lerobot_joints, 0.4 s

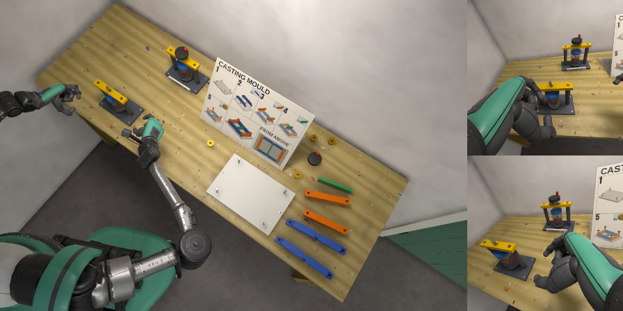R joints 53 58 -66 106 -146 34 -76, 574 -131 175, 28 70 -65, 93 -37 0, 25, tips 15 19 124, 15 75 125, 6 43 74, -10 41 66, -21 39 59. L joints 54 39 -45 98 -127 64 -131, 581 89 232, 2 -45 -89, -100 5 -5, 19, tips 17 -23 106, 17 -70 108, 6 -43 74, -10 -40 66, -21 -39 59. Torso joints 328. Base. Camera 148 -572 1282, 32 6 -95, 20 -98 0
{"right_j1.pos": 53.5, "right_j2.pos": 57.6, "right_j3.pos": -66.2, "right_j4.pos": 106.5, "right_j5.pos": -146.4, "right_j6.pos": 34.1, "right_j7.pos": -75.9, "right_grip.pos": 26, "right_thumb_x.pos": 15.3, "right_thumb_y.pos": 18.7, "right_thumb_z.pos": 124.3, "right_index_x.pos": 15.0, "right_index_y.pos": 75.1, "right_index_z.pos": 125.4, "right_middle_x.pos": 6.3, "right_middle_y.pos": 43.2, "right_middle_z.pos": 73.9, "right_ring_x.pos": -9.9, "right_ring_y.pos": 40.7, "right_ring_z.pos": 65.6, "right_little_x.pos": -21.3, "right_little_y.pos": 38.7, "right_little_z.pos": 59.3, "left_j1.pos": 54.4, "left_j2.pos": 38.6, "left_j3.pos": -45.4, "left_j4.pos": 98.1, "left_j5.pos": -126.9, "left_j6.pos": 63.9, "left_j7.pos": -130.8, "left_grip.pos": 19, "left_thumb_x.pos": 16.9, "left_thumb_y.pos": -23.1, "left_thumb_z.pos": 106.4, "left_index_x.pos": 16.9, "left_index_y.pos": -70.2, "left_index_z.pos": 107.8, "left_middle_x.pos": 6.4, "left_middle_y.pos": -43.4, "left_middle_z.pos": 74.2, "left_ring_x.pos": -9.8, "left_ring_y.pos": -40.3, "left_ring_z.pos": 66.2, "left_little_x.pos": -21.4, "left_little_y.pos": -39.3, "left_little_z.pos": 59.4, "t1.pos": 328.1, "forward.pos": 0.0, "left.pos": 0.0, "turn_left.pos": 0.0}

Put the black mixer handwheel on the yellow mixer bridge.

{"right_j1.pos": 53.4, "right_j2.pos": 57.8, "right_j3.pos": -66.2, "right_j4.pos": 106.4, "right_j5.pos": -146.2, "right_j6.pos": 33.7, "right_j7.pos": -76.0, "right_grip.pos": 27, "right_thumb_x.pos": 15.4, "right_thumb_y.pos": 18.6, "right_thumb_z.pos": 124.3, "right_index_x.pos": 14.9, "right_index_y.pos": 75.2, "right_index_z.pos": 125.4, "right_middle_x.pos": 6.3, "right_middle_y.pos": 43.2, "right_middle_z.pos": 74.1, "right_ring_x.pos": -10.0, "right_ring_y.pos": 40.6, "right_ring_z.pos": 65.4, "right_little_x.pos": -20.6, "right_little_y.pos": 38.8, "right_little_z.pos": 59.0, "left_j1.pos": 54.5, "left_j2.pos": 38.3, "left_j3.pos": -45.6, "left_j4.pos": 98.1, "left_j5.pos": -127.2, "left_j6.pos": 64.1, "left_j7.pos": -130.6, "left_grip.pos": 20, "left_thumb_x.pos": 16.9, "left_thumb_y.pos": -22.4, "left_thumb_z.pos": 106.7, "left_index_x.pos": 17.4, "left_index_y.pos": -70.1, "left_index_z.pos": 107.6, "left_middle_x.pos": 6.4, "left_middle_y.pos": -43.4, "left_middle_z.pos": 74.3, "left_ring_x.pos": -9.8, "left_ring_y.pos": -40.3, "left_ring_z.pos": 65.5, "left_little_x.pos": -21.0, "left_little_y.pos": -39.3, "left_little_z.pos": 59.5, "t1.pos": 328.1, "forward.pos": -2.7, "left.pos": -61.8, "turn_left.pos": -0.2}
